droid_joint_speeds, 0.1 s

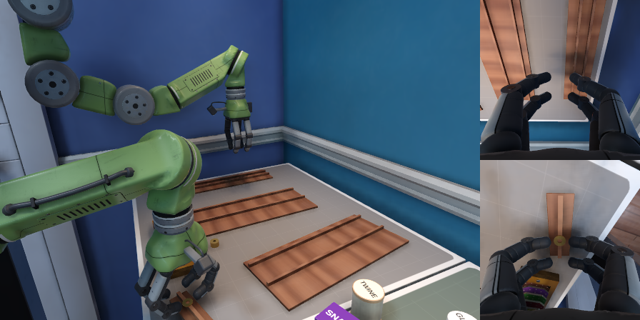R joints -3 -49 38 109 140 124 -62, 260 -171 11, -3 7 -100, -93 -38 0, 24, tips 18 -20 131, 18 20 130, -18 20 130, -18 -20 131. L joints 8 -5 61 57 118 150 22, 516 258 140, 0 0 -100, -3 100 0, 28, tips 18 22 146, 18 -22 146, -18 -22 146, -18 22 146. Torso joints 748. Base. Camera 241 -589 386, 30 90 -31, 94 -33 -5

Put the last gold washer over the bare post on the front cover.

[0.00, 0.00, 0.00, 0.00, 0.00, 0.00, 0.00, 0.88, 0.000, 0.000, 0.000, 0.000, 0.000, 0.000, 0.000, 0.000, 0.000, 0.000, 0.000, 0.000, 0.00, 0.00, 0.00, 0.00, 0.00, 0.00, 0.00, 0.78, 0.000, 0.000, 0.000, 0.000, 0.000, 0.000, 0.000, 0.000, 0.000, 0.000, 0.000, 0.000, 0.000, 0.000, 0.000, 0.00]
